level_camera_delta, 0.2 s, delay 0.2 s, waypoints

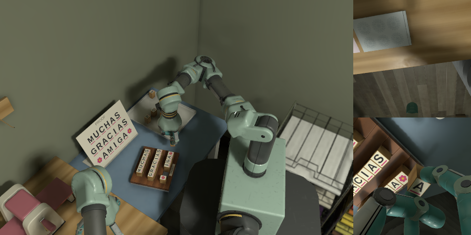R -28 1049 858, 0 100 1, 100 0 4, 28, tips 0 27 106, 18 9 147, -17 9 147. L -203 913 412, 0 100 0, 23 0 97, 142, tips 0 82 147, 71 -41 147, -71 -41 147. Base. Camera 1161, 0 73 68, 100 0 0

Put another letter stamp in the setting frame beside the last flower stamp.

R484503414499411500486t500500500i490499496m510499496 L500500500500500500500 B500499500
